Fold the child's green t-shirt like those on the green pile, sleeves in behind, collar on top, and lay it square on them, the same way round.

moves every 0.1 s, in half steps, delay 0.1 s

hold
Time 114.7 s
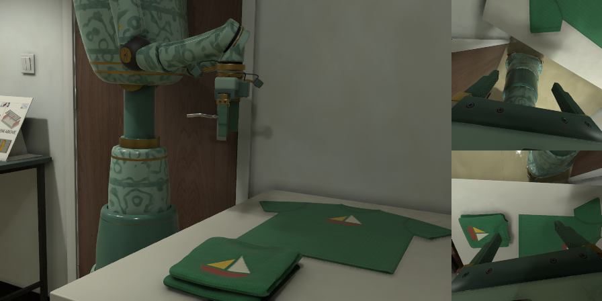C508 R503534542500600500523500597110e442487580 L504540627500600499477499403110e461487686

Le509500506
Le524500518
Le532498522
hold
hold
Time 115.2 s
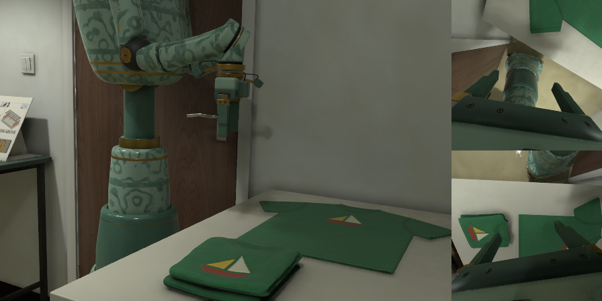C508 R503534542500600500523500597110e442487580 L504540627500600499477499403110e466487689

hold
hold
Re491502487
Re482504471
Re481502467
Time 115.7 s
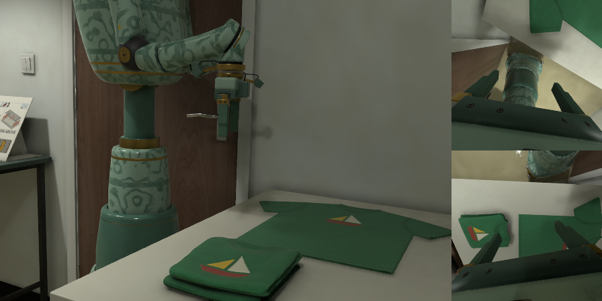C508 R503534542500600500523500597110e440487577 L504540627500600499477499403110e466487689

hold
hold
hold
hold
B503498497
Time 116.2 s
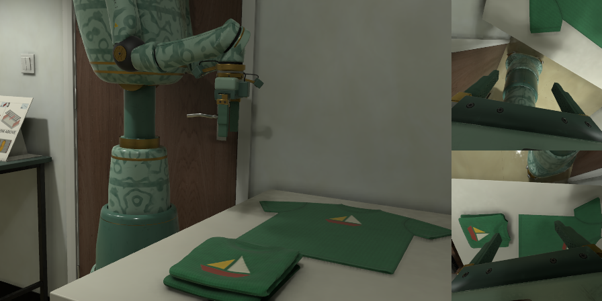C508 R503534542500600500523500597110e439487575 L504540627500600499477499403110e466487689

B508493490
R500500498 B513488483
B518484476
B523481471
B526478467
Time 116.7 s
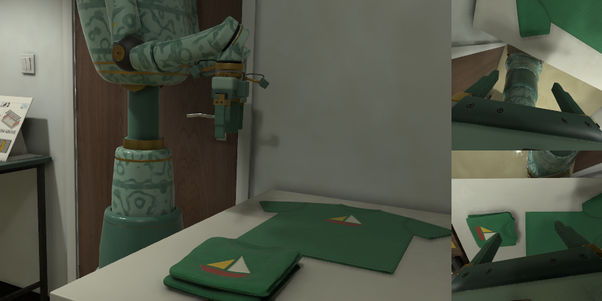C508 R501534529500600500530500595110e441487566 L509540613500600499470499405110e476487678

B528475464
B529474463
B528475464
B526477466
B524480470
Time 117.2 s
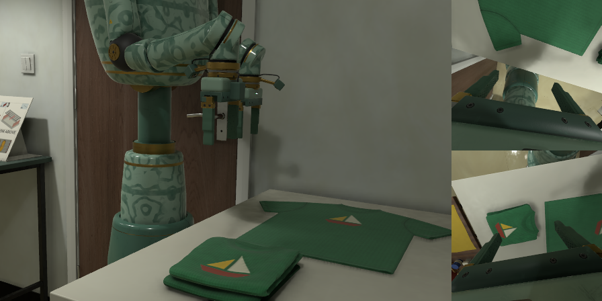C508 R497534502500600500543500590110e442487548 L517540585499600500457499410110e492487654

B520483474
B515487480
B510491487
hold
hold
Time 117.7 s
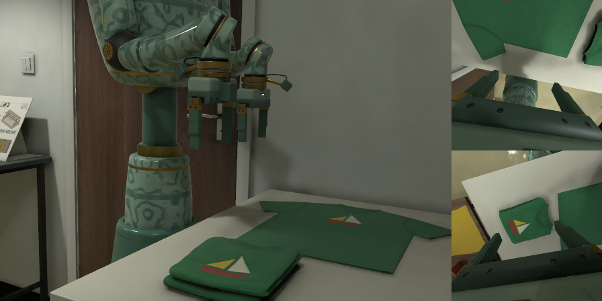C508 R494534491500600501548500587110e442487540 L519540572499600500451500413110e499487643

L499498506
hold
hold
hold
hold
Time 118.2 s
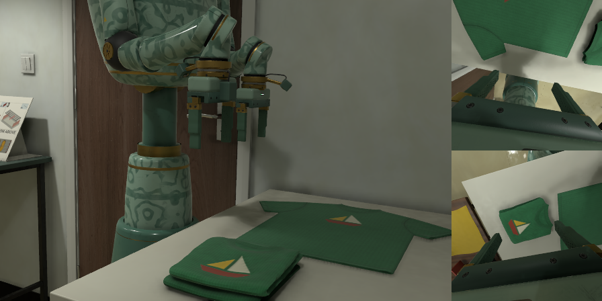C508 R494534491500600500548500588110e442487540 L519540573499600500451499413110e499487643

hold
R504498507500492500497 L510496509500492500497
R512496511500484500494 L521494515500484500494
R516494512500480500500 L526494519500480500500
R517494514500478500500 L528492521500478500496
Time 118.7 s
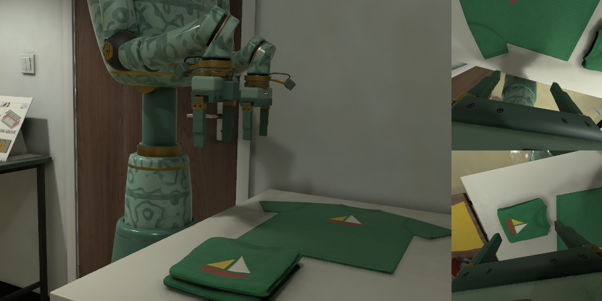C508 R496533493500600500539500592110e442487540 L522539576499600499460499408104e498487644

R516494518500476500500 L531490524500476500500
R518494519500474500490 L535490527500474500495
R520494519500472500500e498498489 L537490527500472500500
R522494522500470500495e499498487 L539490528500470498496
R524492522500468500500e503498488 L542488529500468498500
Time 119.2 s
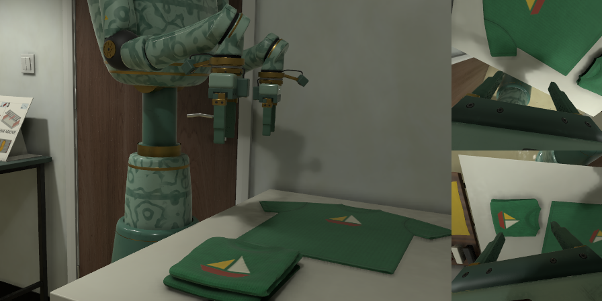C508 R501532499499600500514500599090e442487538 L532536583500600499486499401091e498487647

R525492523500468498495e505498489 L544488531500468500494
R525492523500466498500 L543488533500466500500
R525492524500466500494 L545488534500466500495
R527492525500466500500 L546488532502464500500
R527492525500464500495 L546486532502464499495e511498496
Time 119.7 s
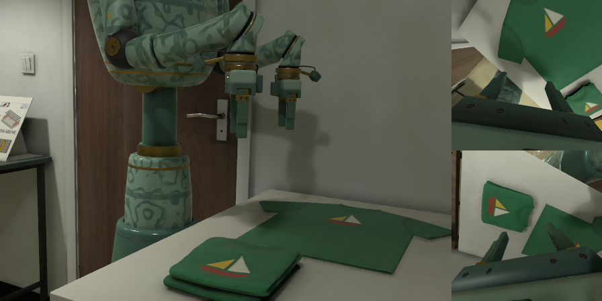C508 R509530505500600500481500598079e444486535 L545533592499600499519499402080e499487646

R527492525500464500500 L547486534500464498500
R525492524500464500495 L549486534500464498494
R525490524500464500500 L547486534500466500500
R525492524500466498495e514494485 L545488534500466500496
R525492523502466499500 L544488531500466500500
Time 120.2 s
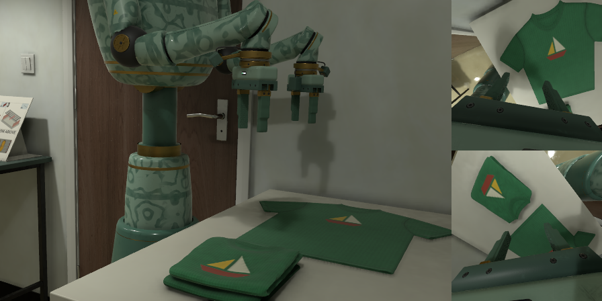C508 R516528512500600499449500586064e448485532 L559530601500600499551500414065e502487645

R525492523500466500496 L542488531500466498495
R524492522500468500500 L542488531502468499500
R522492522500470500496 L542488531502470500496
R520494521500472500500 L539490528500472500500e523494497
R520494519500474498496 L535490525500472498497e522496501
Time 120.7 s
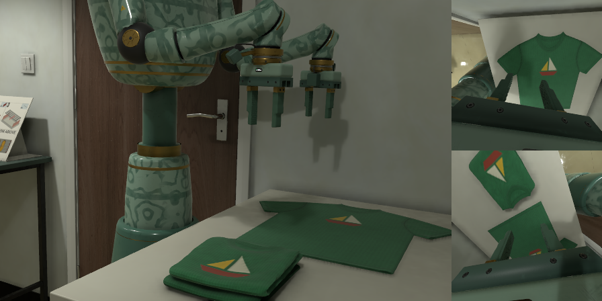C508 R523526518500600500425500566056e453483529 L570527609499600500575500433056e508485642

R519494517500476498500 L531490524500474498500
R517492516500476500500 L530490522500478500497
R515494514500480500500 L526492521500482500500
R512496511500484500500 L523494516500484498500
R506496508500490500500 L512496509500490498500
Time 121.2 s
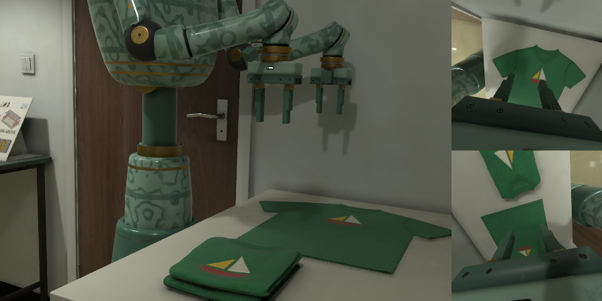C508 R527524522500600500413500549052e456481529 L578525615500600500587500451050e513484641

R501498502500498500497
R498500500 L498498500500500500500
hold
hold
hold
R500502500 L500502500
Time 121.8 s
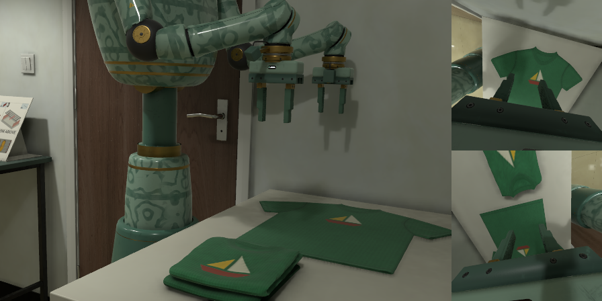C508 R528524522500600500413500548049e457481529 L579524615500600500588500452050e513484641

R500508500e499506494 L500508500e501508502
R500516502e499516494 L500516502e501518502
R500526502e499528496 L500524502e500528500
R500534500e500536498 L500534500e500536498
R498540500e500542500 L500542500e500542500
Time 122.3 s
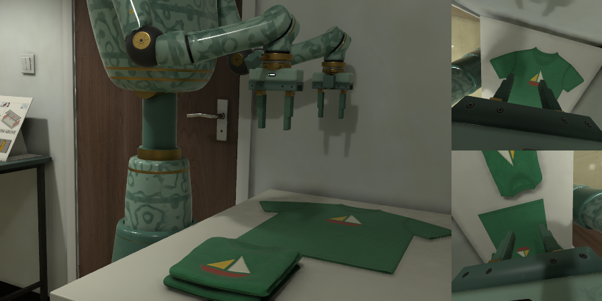C508 R528530522500600499413500549049e457487528 L579531615500600500588500452050e513489642

R500546500e499544504 L498548500e500542502
R500552500e500544508 L498552500e501542504
R500546502e499542504 L500544500e501540502
R498540501e500540498 L500538502e500540500
R498538500e500540498 L500538502e500540500
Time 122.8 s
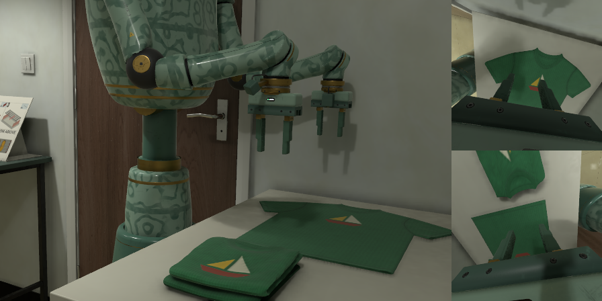C508 R527544522500600500413500548049e456499529 L579543615500600500588500452050e513501642

R500536500e500540498 L498538500e500540498
R500538500e500540498 L500540500e500540498
R500538500e500540498 L500538500e500540498
R500540500e500542500 L500538500e500540500
R500538500e500542498 L498538500e500542498
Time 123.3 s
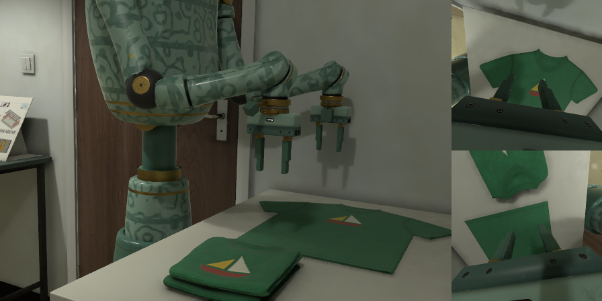C508 R527555522500600500413500549049e456510529 L579555615500600500588500452050e513512642

R500536500e501540496 L498536500e500542498
R498540500e500542498 L500540500e500542498
R498538500502498500500e500542498 L500540500e500542498
R500538502e500542498 L500540502e500542498
R500542500500500500500e500542498 L498540501e500542498
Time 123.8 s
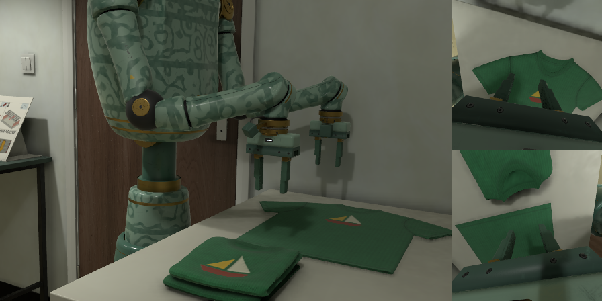C508 R527566522500600500412500548049e457522528 L579566615500600500588500452050e513524642

R500542500e500542498 L498540500e500542498
R500540500e501542496 L500540500e502542499
R500538500e501542496 L500538500e501542496
R500538500e501542496 L500538500e501542496
R498538500e499542496 L498538500e501542496
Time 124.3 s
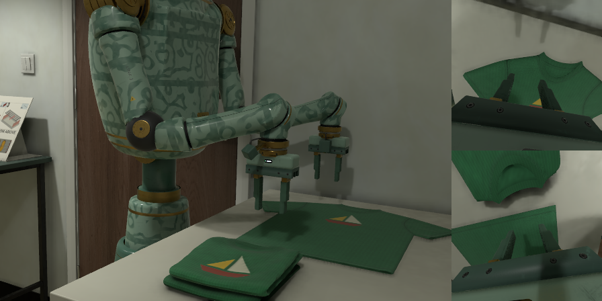C508 R528577522500600500412500548049e457534527 L579577615500600500588500452050e513536641

R498538500e499542496 L500538500e500542498
R500540502e500542498 L500540500e502542499
R500538502e501542496 L500538500e501542496
R500530500e500540490 L500532502e500542492
R500522498e501538486 L500522502e501538488
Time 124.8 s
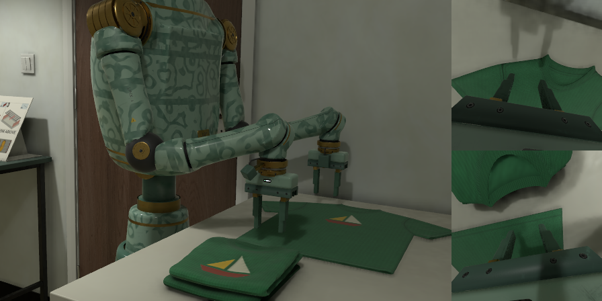C508 R527587522500600500412500548049e457546526 L579588615500600500588500452050e513548640

R500514500e502524492 L500512500e502524492
Re500508498
hold
hold
hold
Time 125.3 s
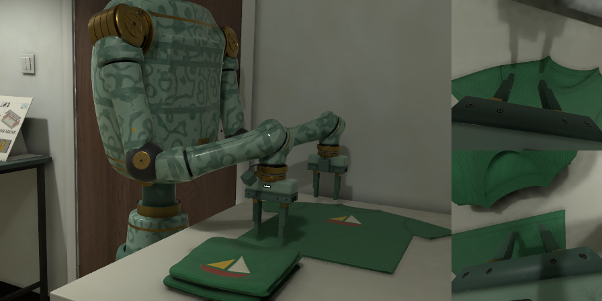C508 R528589522500600500412500548049e457548524 L579589615500600500588500452050e513551639

hold
hold
R498504500 L498504500
R498508500 L500510500
R500510500 L500512500
R500512500 L500510500
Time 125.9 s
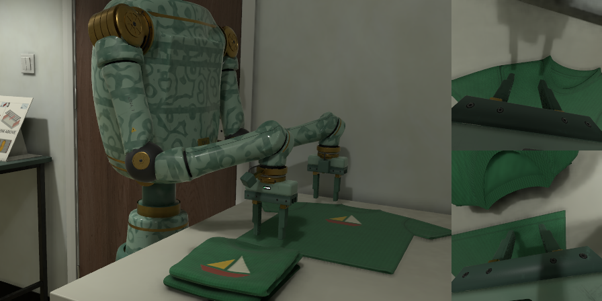C508 R527590522500600500412500548049e457549525 L579591615500600500588500452050e513551640

R500512500 L500510502
R500510500 L498510501
R500510500 L498510500
R498512500 L500510498
R498510500 L500512498
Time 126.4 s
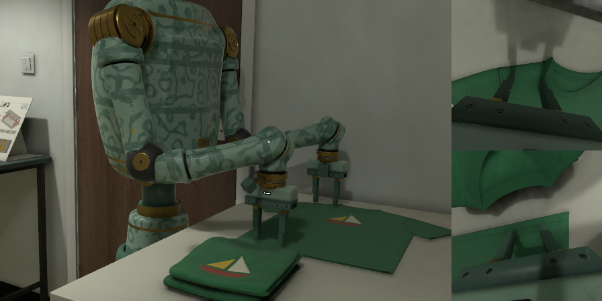C508 R528594522500600500412500548049e457549528 L579594615500600500588500452050e513551642

R500508500 L500508500
R500504500
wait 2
L500502500
R500502500 L500504500
R500504500 L500504502
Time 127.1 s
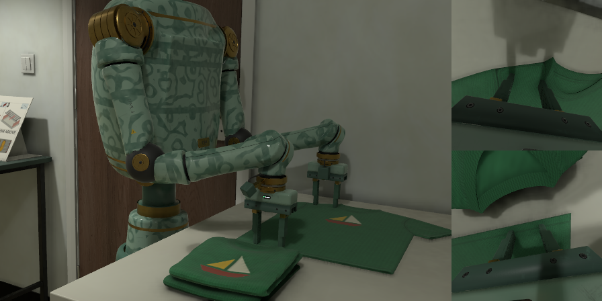C508 R527595522500600500412500548049e456550529 L579595615500600500588500452050e513551643

R500506500 L500506502
hold
hold
L500504500
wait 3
R500506500500500500494 L500506502502500500493
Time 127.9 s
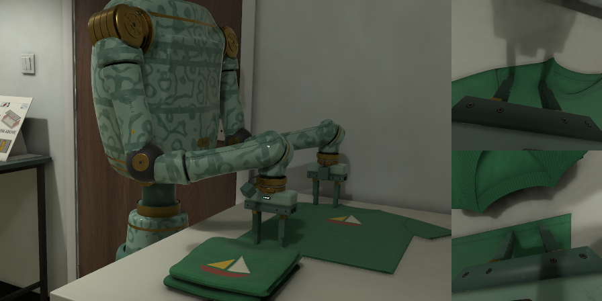C508 R527595522500600500412500548049e457550529 L579595615500600500588500452050e513551643

R500504500
hold
L500504500
R500506500500500500496 L498504500500500500496
hold
R498504500 L500506502
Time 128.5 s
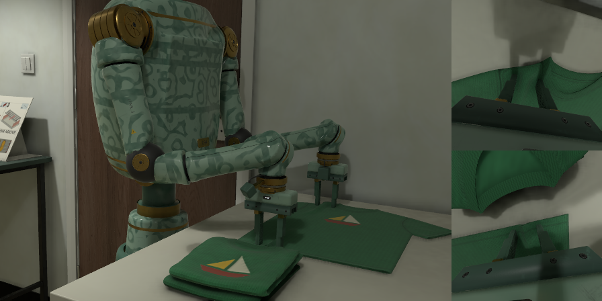C508 R528595522500600500412500548040e457550529 L579595615500600500588500452039e513551642

hold
R498504500500502500494 L500506500500500500494
L500504500
R500506500500500500500
hold
